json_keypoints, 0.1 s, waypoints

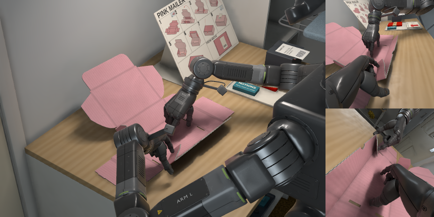R 507 -47 16, 8 0 -100, -1 100 0, 58, tips 15 -3 124, 15 96 125, 6 43 74, -10 40 66, -21 39 59. L 411 106 46, -35 -30 -89, -62 78 -2, 50, tips 15 -3 125, 14 -92 125, 6 -44 74, -10 -40 66, -22 -39 60. Base. Camera -302 944 1044, 54 -60 -59, -75 -67 0
{"right": {"points": [497.2, -47.1, 135.6, 507.1, -85.8, 15.9, 506.6, -7.9, 16.1], "thumb": [15.0, -3.0, 124.5], "index": [14.9, 96.4, 125.4], "middle": [6.3, 43.3, 74.4], "ring": [-9.9, 39.8, 65.7], "little": [-21.3, 38.8, 59.3]}, "left": {"points": [452.2, 142.2, 152.3, 388.7, 133.4, 45.0, 432.4, 78.4, 46.6], "thumb": [15.3, -2.7, 124.7], "index": [14.5, -92.4, 125.0], "middle": [6.2, -43.7, 74.3], "ring": [-10.2, -40.2, 66.1], "little": [-21.7, -39.1, 59.6]}, "base": [0.0, 0.0, 0.000]}

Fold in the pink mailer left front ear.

{"right": {"points": [495.5, -47.4, 119.6, 504.4, -79.4, 0.0, 504.0, -15.7, -0.1], "thumb": [18.0, 8.7, 125.3], "index": [15.9, 91.5, 126.4], "middle": [6.3, 43.3, 74.8], "ring": [-9.9, 39.9, 66.0], "little": [-21.5, 38.8, 59.6]}, "left": {"points": [454.6, 191.8, 174.1, 402.8, 180.6, 61.4, 449.9, 134.1, 63.9], "thumb": [15.3, -5.2, 122.2], "index": [15.5, -85.3, 118.0], "middle": [6.3, -43.7, 74.0], "ring": [-10.3, -40.4, 65.5], "little": [-21.2, -39.1, 59.6]}, "base": [-0.2, -0.3, 0.000]}
